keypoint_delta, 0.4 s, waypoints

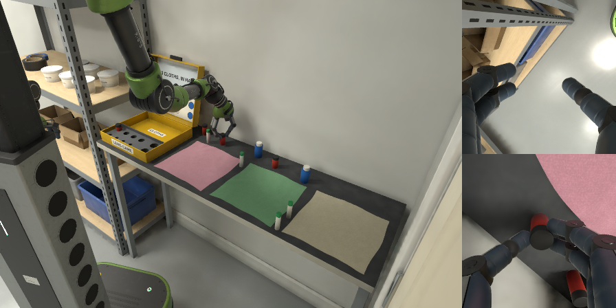R -23 666 1184, 0 100 0, -95 0 -33, 16, tips 0 -16 145, 12 17 146, -12 17 146. L -684 635 1040, 3 88 48, -6 48 -88, 50, tips 0 34 145, 12 -32 147, -12 -32 147. Base. Camera 718, 1 54 84, 100 -2 0

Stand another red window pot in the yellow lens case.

R500494500486500495514500505t500507497i500494498m500493498 L499500500500502495501498503t500500500i500500500m500500500 B500500500
